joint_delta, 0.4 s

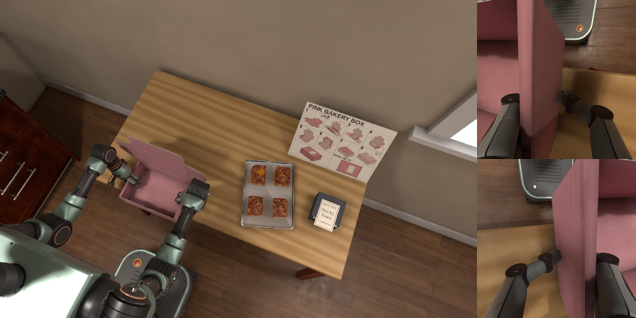R joints 11 -6 82 11 -98 -87, 456 -133 827, -10 28 -96, 2 96 28, 2, tips 0 0 140, 12 19 146, -12 19 146. L joints 10 -7 83 9 -98 -86, 451 126 827, -10 -28 -96, -4 96 -27, 3, tips 0 7 141, 12 -12 146, -12 -12 146. Torso joints 823. Base. Camera 213 -458 2208, 35 14 -93, 38 -93 1

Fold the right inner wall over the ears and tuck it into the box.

R499496502501498501498t500517489i500482493m500483494 L498494524500477504505t500503500i500497500m500497500 B500500500
